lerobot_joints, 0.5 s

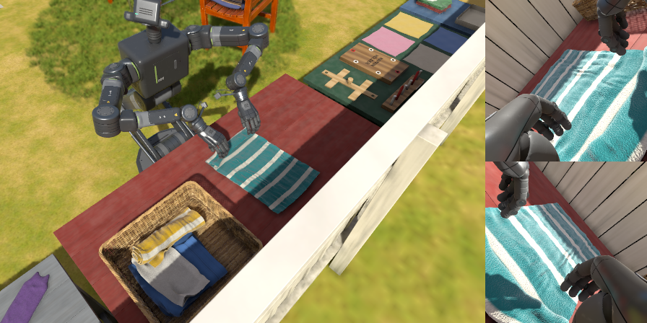R joints 112 41 -106 111 52 -55 65, 569 -102 854, 15 0 -99, 93 34 14, 44, tips 15 17 125, 21 77 126, 4 76 125, -12 77 122, -27 79 109. L joints 110 38 -104 111 51 -58 67, 565 83 854, 15 0 -99, -93 34 -14, 44, tips 15 -17 124, 21 -76 125, 4 -76 126, -13 -77 121, -27 -79 109. Torso joints 174. Base. Camera 1262 -702 1951, -41 45 -79, 72 69 2
{"right_j1.pos": 111.5, "right_j2.pos": 40.5, "right_j3.pos": -106.2, "right_j4.pos": 110.7, "right_j5.pos": 52.5, "right_j6.pos": -55.3, "right_j7.pos": 65.1, "right_grip.pos": 46, "right_thumb_x.pos": 15.1, "right_thumb_y.pos": 17.1, "right_thumb_z.pos": 124.7, "right_index_x.pos": 20.9, "right_index_y.pos": 76.6, "right_index_z.pos": 125.7, "right_middle_x.pos": 4.1, "right_middle_y.pos": 76.4, "right_middle_z.pos": 125.2, "right_ring_x.pos": -12.5, "right_ring_y.pos": 77.0, "right_ring_z.pos": 121.8, "right_little_x.pos": -27.3, "right_little_y.pos": 78.9, "right_little_z.pos": 109.4, "left_j1.pos": 110.1, "left_j2.pos": 37.9, "left_j3.pos": -104.4, "left_j4.pos": 110.8, "left_j5.pos": 51.3, "left_j6.pos": -58.0, "left_j7.pos": 66.9, "left_grip.pos": 46, "left_thumb_x.pos": 14.9, "left_thumb_y.pos": -17.0, "left_thumb_z.pos": 124.4, "left_index_x.pos": 20.7, "left_index_y.pos": -76.3, "left_index_z.pos": 125.1, "left_middle_x.pos": 3.9, "left_middle_y.pos": -76.2, "left_middle_z.pos": 125.5, "left_ring_x.pos": -12.8, "left_ring_y.pos": -76.5, "left_ring_z.pos": 121.2, "left_little_x.pos": -27.4, "left_little_y.pos": -79.0, "left_little_z.pos": 109.0, "t1.pos": 174.5, "forward.pos": 0.0, "left.pos": 0.0, "turn_left.pos": 0.0}

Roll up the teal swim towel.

{"right_j1.pos": 112.2, "right_j2.pos": 42.9, "right_j3.pos": -105.9, "right_j4.pos": 118.5, "right_j5.pos": 48.6, "right_j6.pos": -59.2, "right_j7.pos": 70.1, "right_grip.pos": 46, "right_thumb_x.pos": 14.9, "right_thumb_y.pos": 17.2, "right_thumb_z.pos": 124.7, "right_index_x.pos": 20.4, "right_index_y.pos": 77.3, "right_index_z.pos": 124.9, "right_middle_x.pos": 4.0, "right_middle_y.pos": 77.4, "right_middle_z.pos": 125.5, "right_ring_x.pos": -12.0, "right_ring_y.pos": 76.2, "right_ring_z.pos": 121.7, "right_little_x.pos": -28.0, "right_little_y.pos": 78.4, "right_little_z.pos": 109.3, "left_j1.pos": 111.7, "left_j2.pos": 39.9, "left_j3.pos": -105.3, "left_j4.pos": 118.5, "left_j5.pos": 48.1, "left_j6.pos": -61.0, "left_j7.pos": 72.4, "left_grip.pos": 46, "left_thumb_x.pos": 14.9, "left_thumb_y.pos": -17.1, "left_thumb_z.pos": 124.4, "left_index_x.pos": 20.7, "left_index_y.pos": -76.9, "left_index_z.pos": 125.4, "left_middle_x.pos": 3.9, "left_middle_y.pos": -76.7, "left_middle_z.pos": 124.7, "left_ring_x.pos": -12.8, "left_ring_y.pos": -76.6, "left_ring_z.pos": 121.2, "left_little_x.pos": -27.3, "left_little_y.pos": -79.1, "left_little_z.pos": 109.0, "t1.pos": 173.1, "forward.pos": 0.0, "left.pos": 0.0, "turn_left.pos": 0.0}
